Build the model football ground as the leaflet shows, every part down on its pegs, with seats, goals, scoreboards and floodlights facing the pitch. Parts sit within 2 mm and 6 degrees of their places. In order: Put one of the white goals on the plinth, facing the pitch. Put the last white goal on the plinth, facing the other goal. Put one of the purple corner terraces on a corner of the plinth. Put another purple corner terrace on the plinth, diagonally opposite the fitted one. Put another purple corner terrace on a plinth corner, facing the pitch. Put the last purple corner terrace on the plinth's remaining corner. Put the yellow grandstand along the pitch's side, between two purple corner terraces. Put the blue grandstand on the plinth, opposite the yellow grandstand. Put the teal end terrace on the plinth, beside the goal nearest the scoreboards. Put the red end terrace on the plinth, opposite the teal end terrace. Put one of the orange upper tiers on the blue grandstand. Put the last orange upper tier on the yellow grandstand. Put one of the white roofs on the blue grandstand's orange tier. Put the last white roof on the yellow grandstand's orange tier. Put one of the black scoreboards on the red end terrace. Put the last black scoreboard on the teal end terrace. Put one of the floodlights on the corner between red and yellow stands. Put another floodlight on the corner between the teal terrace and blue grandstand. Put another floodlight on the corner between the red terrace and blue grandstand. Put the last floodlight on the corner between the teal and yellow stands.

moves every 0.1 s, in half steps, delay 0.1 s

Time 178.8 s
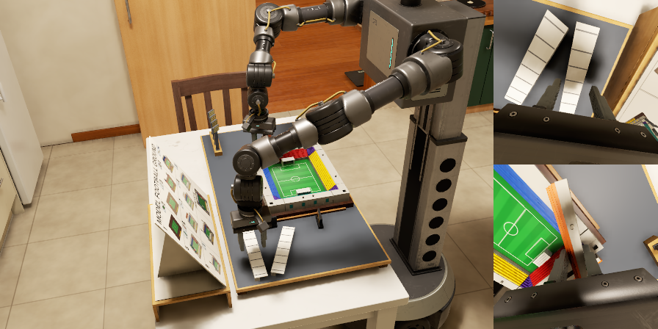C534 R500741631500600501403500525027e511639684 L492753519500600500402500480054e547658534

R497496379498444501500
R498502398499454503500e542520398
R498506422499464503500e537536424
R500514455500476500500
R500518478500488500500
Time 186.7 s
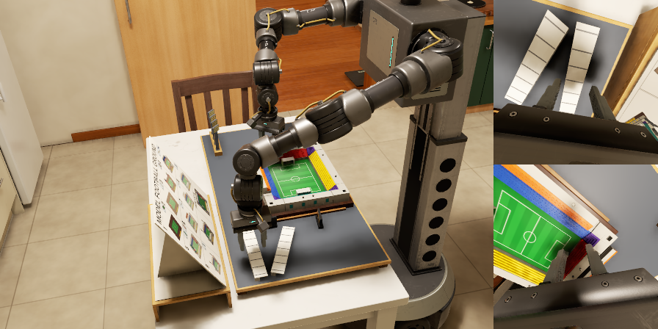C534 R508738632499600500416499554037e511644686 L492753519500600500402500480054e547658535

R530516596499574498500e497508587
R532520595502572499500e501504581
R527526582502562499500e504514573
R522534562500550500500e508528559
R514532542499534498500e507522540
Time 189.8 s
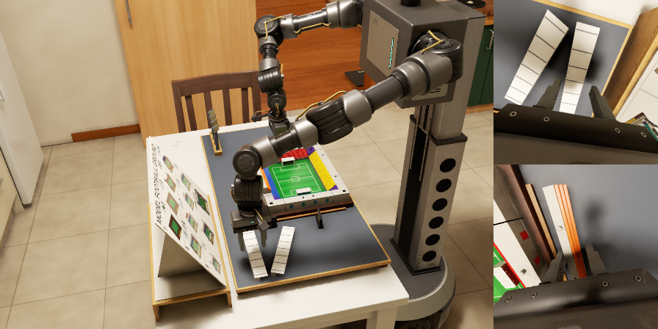C534 R517760664500600500480500598037e513659716 L492753519500600500402500480054e547658534

R500498496
R502500493
R502504493
R501508497
R500510500
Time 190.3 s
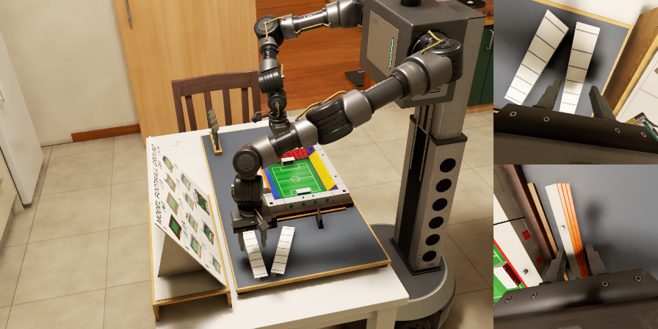C534 R517760663500600500480500598037e513660715 L492753519500600500402500480054e547658534

R500510500
hold
hold
hold
R501500502500500500463
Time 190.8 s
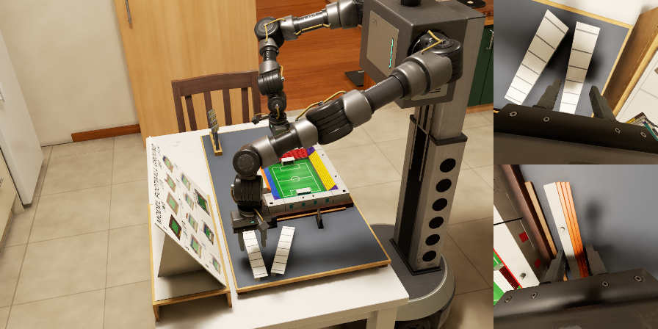C534 R517762663500600500480500598037e513661715 L492753519500600500402500480054e547658534

R501500502
hold
hold
hold
hold
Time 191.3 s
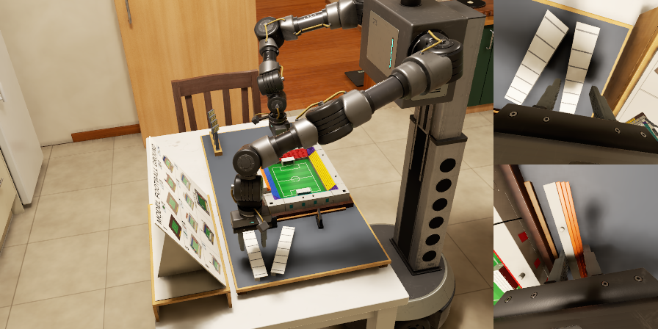C534 R517762663500600500480500598027e513661715 L492753519500600500402500480054e547658534

R502492499
R502480499
R501460497500498500500
R506444493500494500500
R517428478500482500500
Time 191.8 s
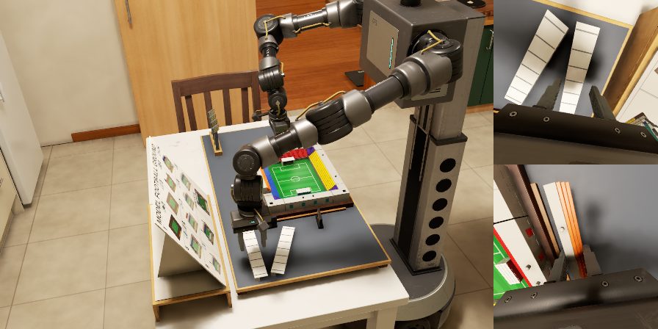C534 R517756663500600500479500598027e512659716 L492753519500600500402501480054e547658534

R531422464500468500500
R545436451502454499500e488452440
R553460441502444499500e491468426
R561482430500436500500e496486412
R564492426500432500500
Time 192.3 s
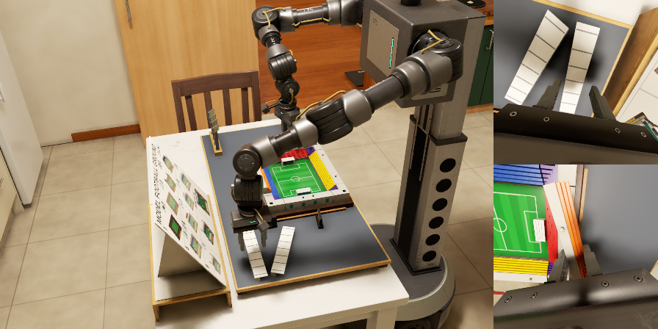C534 R527742652500600500446500584027e510647706 L492753519500600500402500480054e547658534

R568496425500430500500
R568496425499430498500e514478390
R570498424499430498500e519472388
R569498422500428500500
R568498425500430500500
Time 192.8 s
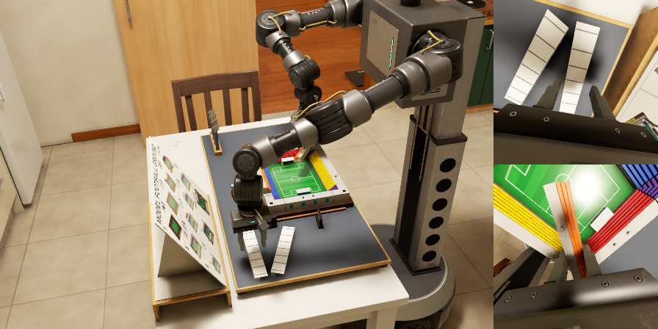C534 R544741633500600500407500537027e513644679 L492753519500600500402500480054e547658534

R566498426500430500500
R559502435499440498500
R548508447497450499500e531518441
R530514467498468501500e519524467
R515516484498484501500
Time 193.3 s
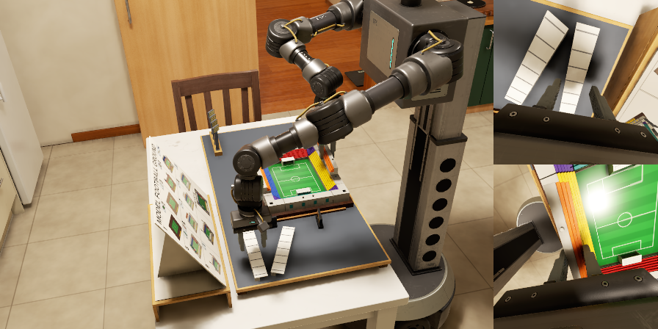C534 R559742617500600500401500485027e521645657 L492753519500600501402500480054e547658534

R504512494500494500500
hold
hold
hold
hold
hold
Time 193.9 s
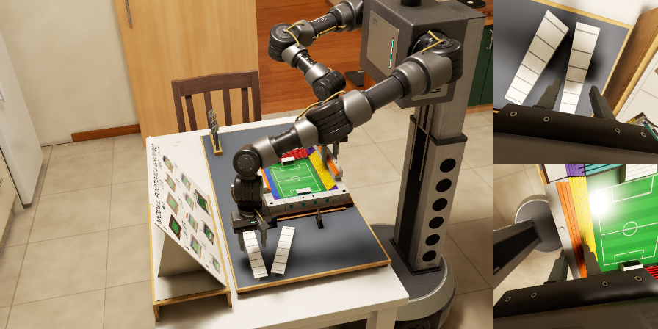C534 R560744615500600500402500480027e523648655 L492753519500600500402500480054e547658534

hold
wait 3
R500502500
R501508502502498499500
R503512501
R502510499
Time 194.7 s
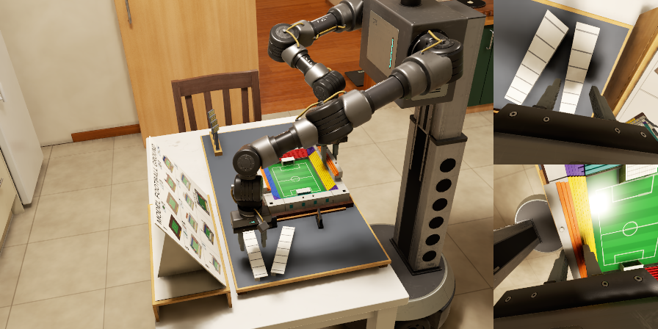C534 R560745615500600500402500480027e523648655 L492753519500600500402500480054e547658534

R500510500
R501510502
R501510502
R500510500
R500508500
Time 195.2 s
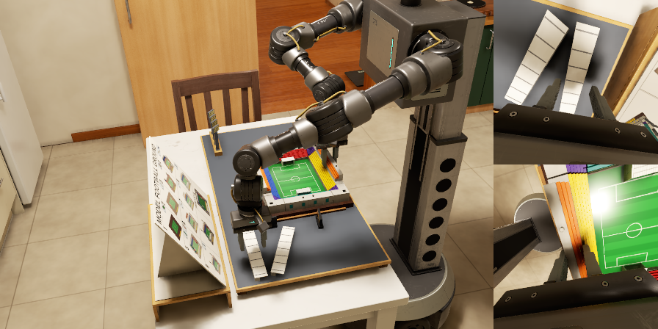C534 R560748615500600501402501479027e524650654 L492753519500600500402500480054e547658534

hold
hold
hold
hold
hold
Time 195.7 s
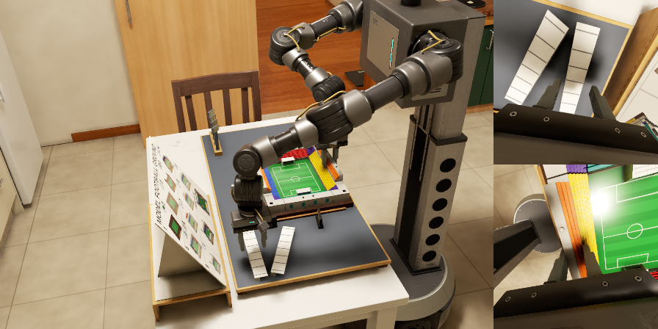C534 R560748615500600500402500479027e524651655 L492753519500600500402500480054e547658534

hold
hold
hold
hold
hold
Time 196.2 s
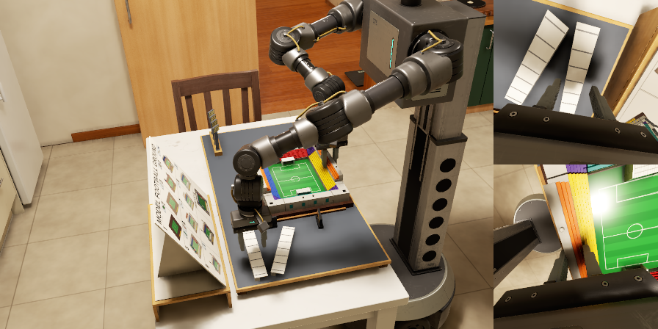C534 R560748615500600500402500479027e524651654 L492753519500600500402500480054e547658534

hold
hold
hold
hold
hold
hold
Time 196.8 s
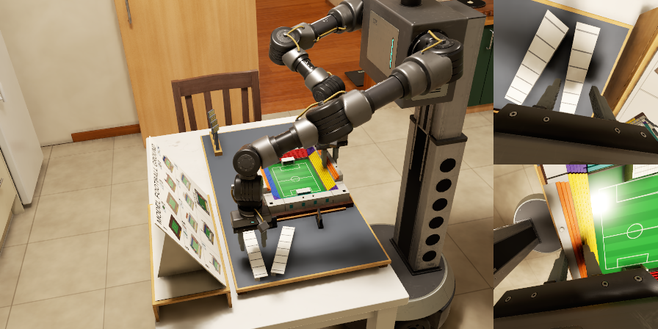C534 R560748615500600500402500479027e524651654 L492753519500600500402500480054e547658534

hold
hold
L501508502
L503518501499500503500
L503530503
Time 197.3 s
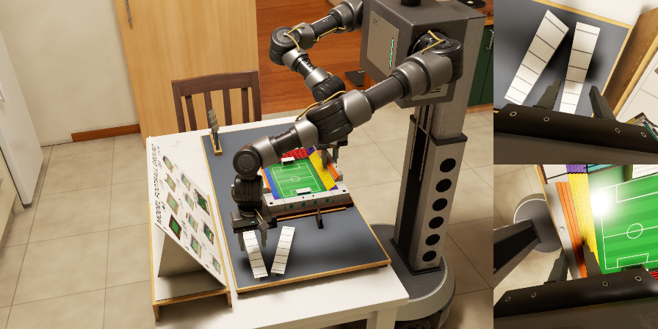C534 R560748615500600500402500479027e524651654 L492754519500600500402500480054e547659534

L502532499
L500532500
L500524500
L499512503
L500506500
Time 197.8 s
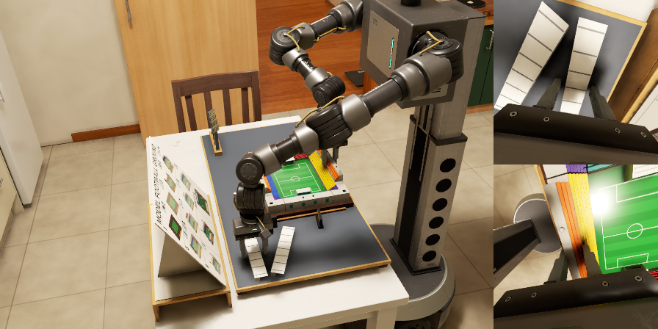C534 R560748615500600500402500479027e524651654 L493761520499600500402499480054e547664537

hold
R501504502502500499510 L498500501500500500460
R501504502502500499505 L498498501500500500460
L500498500500500500460
L502500499500500500463
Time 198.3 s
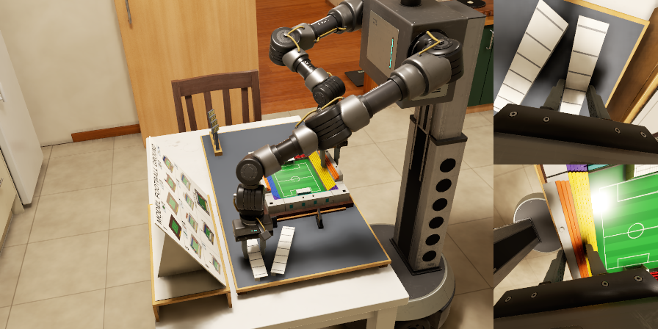C534 R560749615500600501402501479037e524651654 L493762520499600500402499480038e547665538

hold
hold
hold
hold
R500490500 L501490502
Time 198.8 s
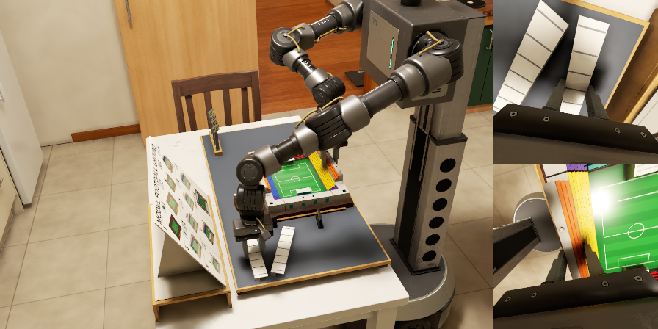C534 R560749615500600501402501479032e524651654 L493762519499600500402499480037e547665538

R500478500 L501480502
R498460501 L500464506
R497446503500500500480 L503454518
R487446511500502500500 L506444549
R471456526500506500500 L510444582
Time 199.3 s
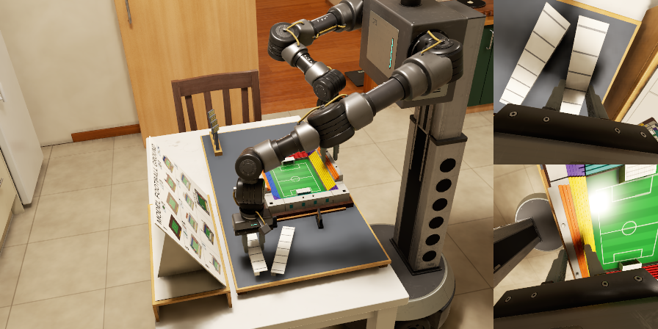C534 R560741615500600501402501479032e523646655 L493756521499600500402499480037e548659532

R442472546500512500500 L511450607
R414482567500518500500 L511456620
R398490580499522498500 L514462625e484476519
R395490583500522500500 L512462626e480466531
R395490583500522500500 L514464625e472462545
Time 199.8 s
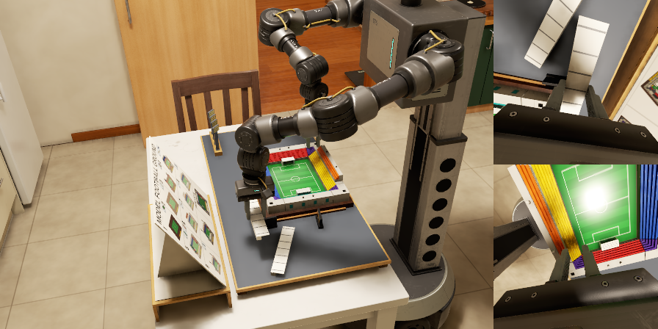C534 R544734627501600501400501491017e514639673 L495743546499600500402499480037e549651528

R397490582500522500500 L515466625e469466554
R396490580500522500500 L515472625e467468566
R394490581501522502500 L514478627e468472574
R395490583501522502500 L514484625e471480580
R397490582500522500500 L514490621
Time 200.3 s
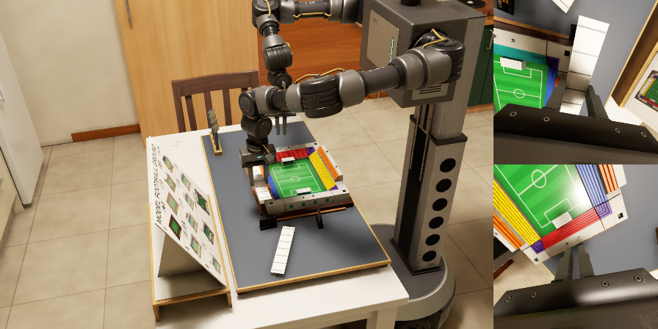C534 R517732648501600500401501510012e509634701 L498736578499600500402499480037e541642542

R396488580500522500500 L512496605
R396490580501522502500 L510506582
R394490581501522502500 L507512551
R394490581501522502500 L503516525
R394488581501524502500 L501514508
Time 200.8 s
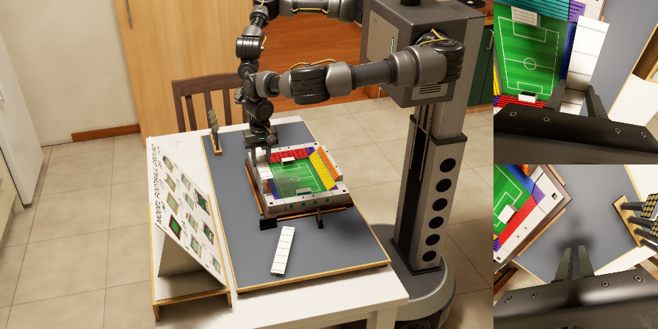C534 R490729668501600500404501529012e511632718 L500736602499600500402499480037e536643559

R395488579501522502500
R396492580501522502500 L500500500
R400494579501522502500
R407498572501520502500
R421504558501516502500
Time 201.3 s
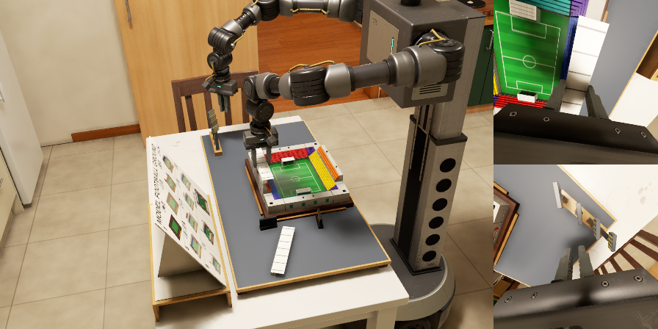C534 R463727689501600500412500548012e511633719 L501737603499600500402499480037e536644560

R445510540501512502500
R468510523
R486506508
R496502501
hold
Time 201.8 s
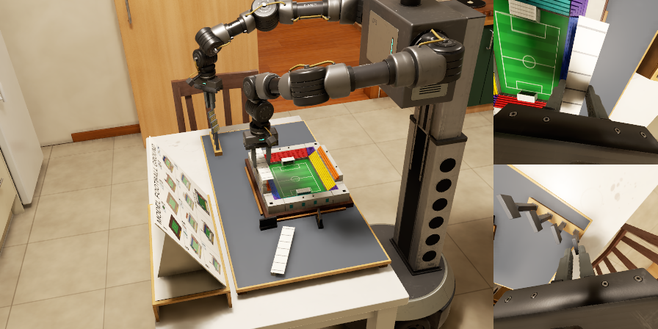C534 R450728698500600500416500555012e510639708 L500737603499600500402499480037e536644560

hold
hold
hold
hold
hold
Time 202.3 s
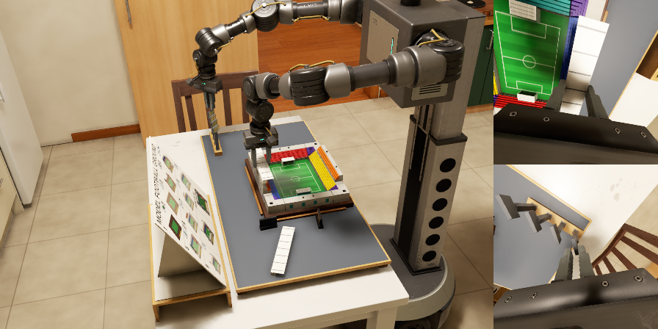C534 R450729698500600500416500555012e510639708 L501737603499600500402499480037e536644560

hold
R500500500
hold
L500502500
L502506499
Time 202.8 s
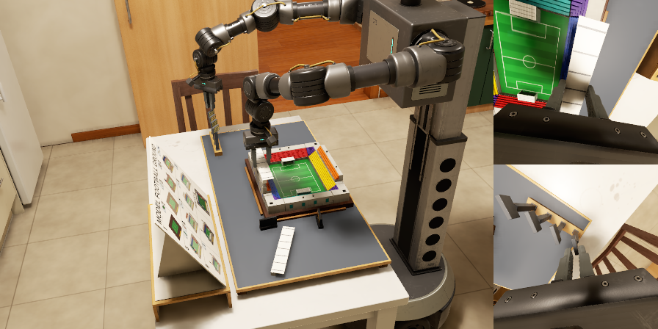C534 R450729698500600500416500555012e510639708 L501737603499600500402499480037e536644560

L502510499
L502512499
L500510500
L500510500
L500510500
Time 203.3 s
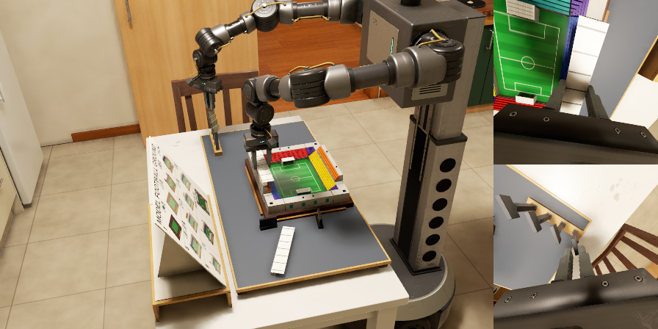C534 R450729698500600500416500555012e509639708 L501740603499600500402499480037e536646560

L502510499
L502508499
hold
hold
L500502500
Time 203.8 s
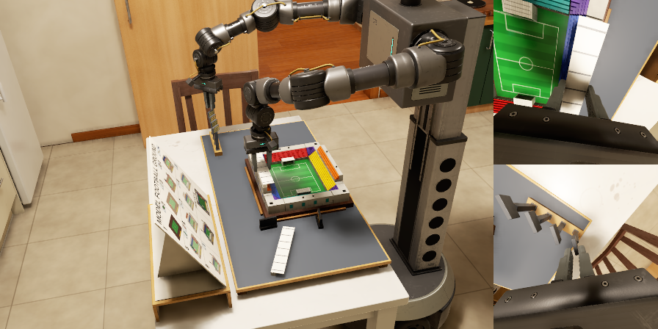C534 R450728698500600500416500555012e510639708 L501742603499600500402499480037e537647560

hold
hold
hold
hold
hold
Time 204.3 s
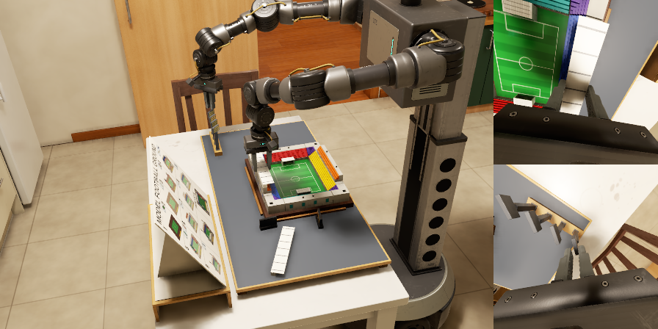C534 R450728698500600500416500555012e509640708 L501742603499600500402499480037e537647560

hold
hold
hold
hold
hold
hold
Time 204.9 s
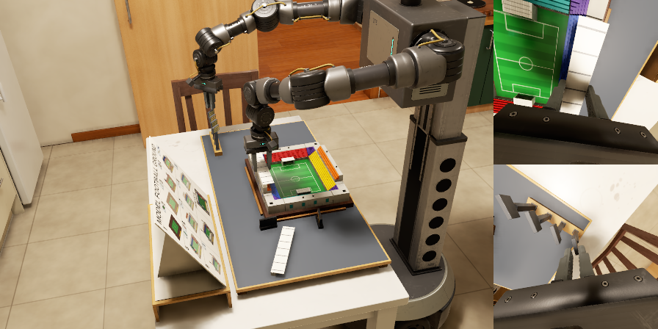C534 R450728698500600500416500555012e509640708 L501742603499600500402499480037e537647560

L500500500
hold
hold
hold
hold
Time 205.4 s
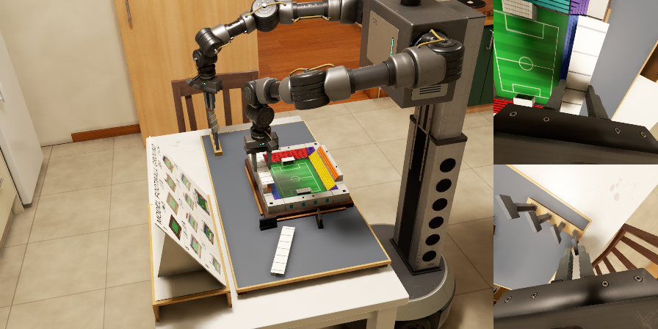C534 R450729698500600500416500555012e509640708 L501742603499600500402499480037e537647560

L500500500500500500510
hold
hold
hold
L500496500
L502488499
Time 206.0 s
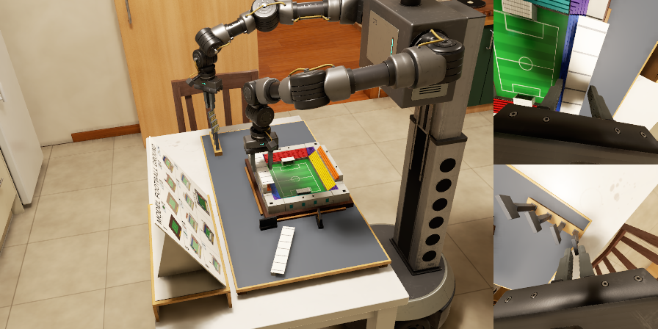C534 R450729698500600500416500555012e509639708 L501742603499600500402499480047e537647561

L501472497
L502458495e497456493
L503456480499502498507e501450480
L507470457499508498500e505462462
L514488424499512498500
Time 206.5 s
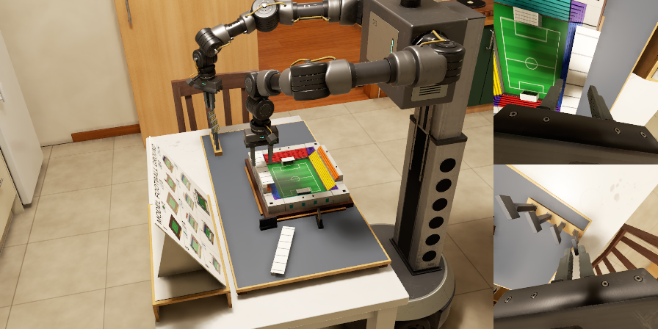C534 R450729698500600500416500555012e509640708 L501734600500600500402499481048e536640558

L516498391502516499500
L520510373502518499500
L520514368500520500500
L522524372500520500500e540496408
L521534374500520500500e541504416
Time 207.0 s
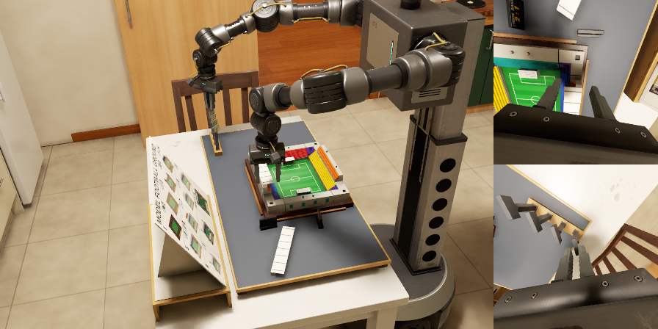C534 R450728698500600500416500555012e510640709 L506735572500600500400500496054e543638536

L519544377500518500500
L521550376500518500500
L519546377500518500500
L518544384500518500500
L516540396498516501500
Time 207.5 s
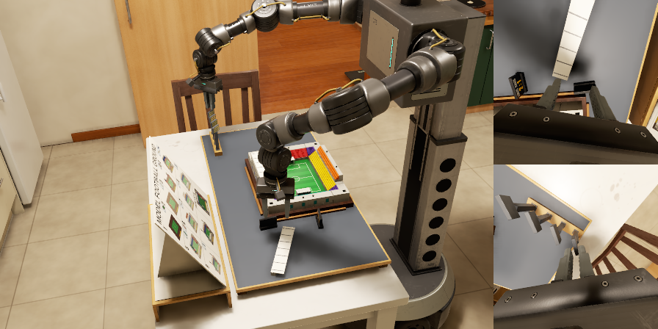C534 R450729698500600500416500555012e510639708 L511746541500600501401500513054e555641517

L513532411498514501500e527512470
L511524434500510500500
L507516457500506500500
L505510474
L502504489498502501500
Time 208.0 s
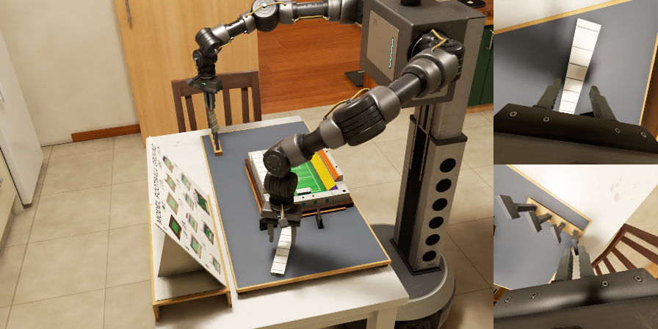C534 R450728698500600500416500555012e510639708 L514753523500600501403500522054e561645510

hold
hold
hold
hold
hold
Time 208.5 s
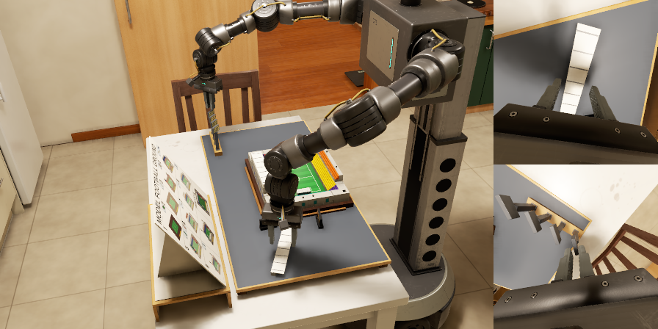C534 R450729698500600500416500555012e510639708 L514753522500600500403500523054e561645510

hold
hold
hold
hold
hold
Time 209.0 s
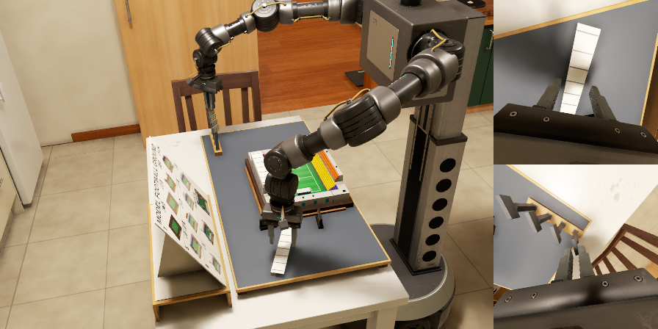C534 R450729698500600500416500555012e509640708 L514753522500600500403500523054e561645510

L503508501
L503516503
L501528504503500501500
L500532500
L500532500
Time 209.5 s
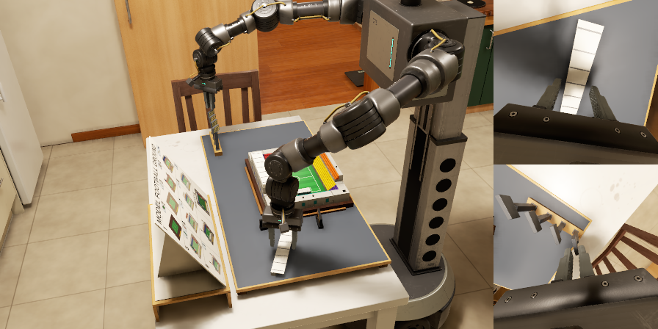C534 R450729698500600500416500555012e510639708 L515757523500600501403500523054e561647510

L500524500
hold
hold
L500500500
L500500500500500500460
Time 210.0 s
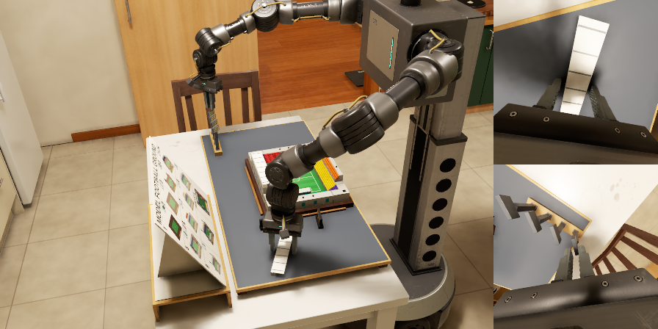C534 R450729698500600500416500555012e510639708 L515761523500600501403500523054e561651512

L500500500500500500460
L500500500500500500460
L500500500500500500460
L502500499500500500490
L502500499500500500490
L500500500500500500490
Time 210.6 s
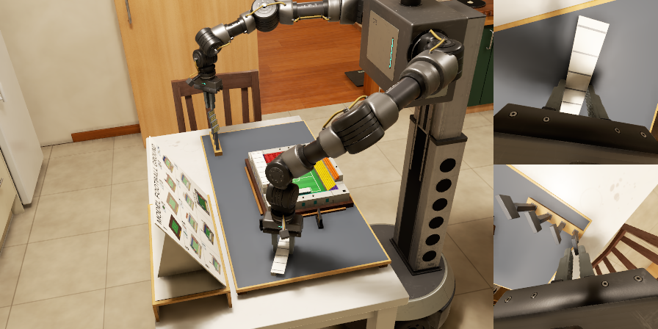C534 R450729698500600500416500555012e510640708 L515762523500600501403499523037e561651512

hold
hold
hold
hold
hold
L501490502
